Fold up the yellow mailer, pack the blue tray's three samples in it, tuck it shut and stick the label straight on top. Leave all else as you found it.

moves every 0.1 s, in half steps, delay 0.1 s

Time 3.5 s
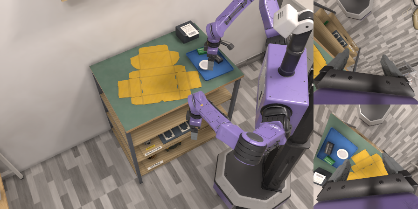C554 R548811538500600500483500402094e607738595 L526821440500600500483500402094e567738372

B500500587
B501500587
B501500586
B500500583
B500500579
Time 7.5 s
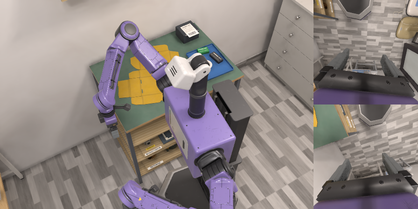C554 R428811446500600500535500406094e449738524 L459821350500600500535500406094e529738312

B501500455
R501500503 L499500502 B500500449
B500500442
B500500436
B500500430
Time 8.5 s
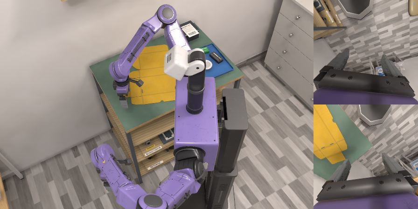C554 R443811490500600500492500400094e493738551 L429821390500600500492500400094e479737324

B500500409
B500500408
B500500407
B500500408
B500500409
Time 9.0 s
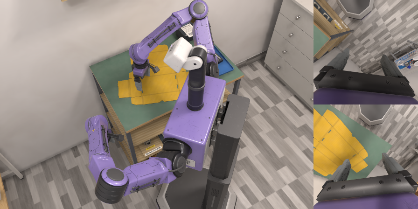C554 R467811517500600500458500409094e539738557 L420821428500600500458500409094e442737352

B500500411
B500500413
B500500417
B500500422
B500500426
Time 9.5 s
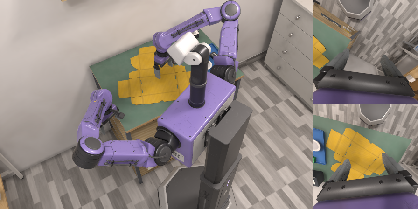C554 R491811532500600500436500423094e568738552 L423821458500600500436500423094e425737376

B500500431
L500500497 B500500437
B500500444
B500500451
B500500457
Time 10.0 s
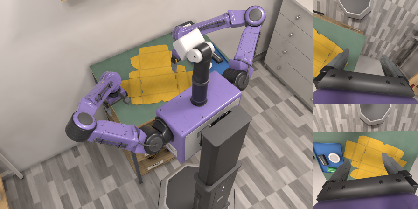C554 R514811539500600500420500440094e594738541 L431821481500600500420500440094e415737402

R498500499 B500500465
B500500473
L498500499 B500500481
B500500489
R498498499
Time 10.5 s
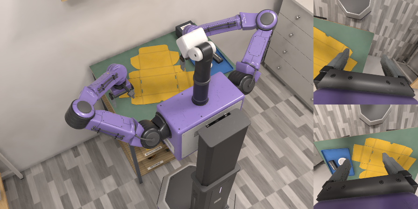C554 R525811540500600500415500448094e606738533 L436821491500600500415500448094e412737416

L499500497
hold
hold
R500500500
hold
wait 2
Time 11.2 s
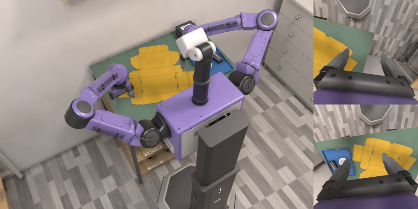C554 R525811540500600500414500448094e606738533 L436821491500600500414500448094e411738416

R499502502500496500500
R495506504500488500500
R490514508500478500500e490520520
R483522513501468498500e484530530
R478528517501458498500e481542540
R472536523500450500500e476550544
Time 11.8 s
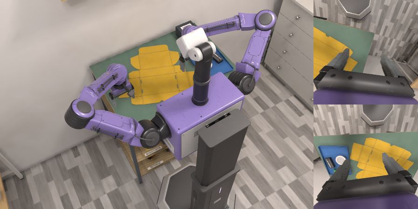C554 R523813541500600500421501438094e605740535 L436821491500600500414500448094e411738416

R470542526500444500500e477560547
R468550530501438503500e477572547
R469556533501436503500e479582546
R469562535500434504500e481590543
R476566537501436503500e487594537
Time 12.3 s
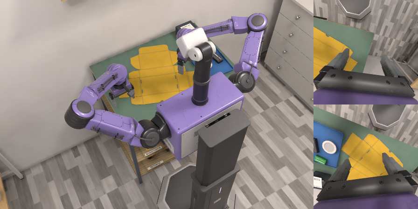C554 R516823547500600500456500410094e599755546 L436821491500600500414500448094e411737416

R481570540501438503500e491598530
R488572539501444503500e494596522
R495574539501448503500e501596514
R502572539502454501500e502588508
R509568536500460500500e508580502 Le500504500
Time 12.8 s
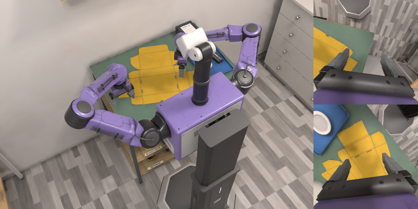C554 R514837555498600500493500400094e598774550 L436821491500600500414500448094e411738416

R512560531501468498500e505570499
R515550525501474498500e512556496
R515540518501480498500e508544495
R511528513501486498500e505530496
R508516507
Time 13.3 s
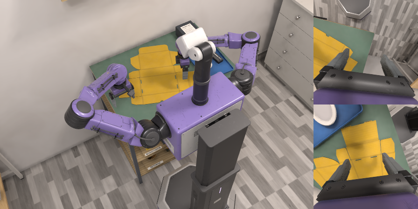C554 R516847560500600500511500401094e599784550 L436821491500600500414500448094e411738416

hold
hold
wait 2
L499500502500502500500
L494498510501508503500
L486496527500520507500
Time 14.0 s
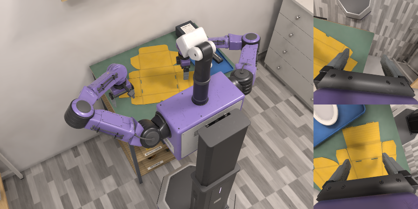C554 R517848560500600500513500401094e600786550 L436821491500600500414500449094e411737416

L477494547500536512500e500506539
L470494569500554516500e497514559
L469494591499570518500e497522575
R499500502 L471496611499584521500e498528592
L479498628497594521500e501538608
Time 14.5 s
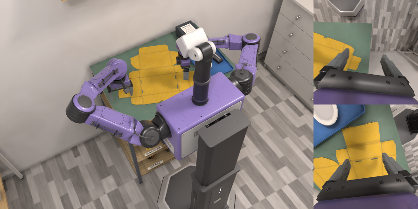C554 R517848560500600500513500401094e600786550 L431820503491600501403492477094e411740428

L492504642495604520500e502554618
L506512649492610516500e506570622
L520522650493612512500e510588623
L530534644491610507500e516604617
L537548632491606504500e522614607
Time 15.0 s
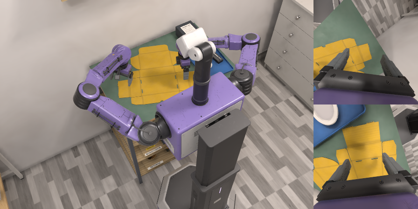C554 R517848561500600500513500401094e600786550 L431821530483598506413482546094e413753452

L540560615489600498500e531622600
L540572596488592493500e536624584
L536580576487582490500e538624569
Re500498500 L533586555487570487500e538616553
L526586534488558486500e536600538
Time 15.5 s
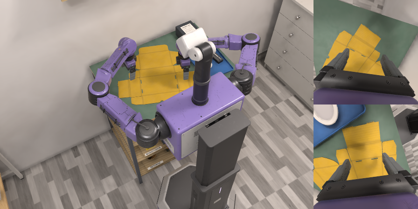C554 R517848561500600500513500401094e600786550 L437832550489599507454489588094e418772467

L521578520488546486500e535588528
L517564510491536488500e526566515
L512546503493524491500e518546509
L507528500
hold
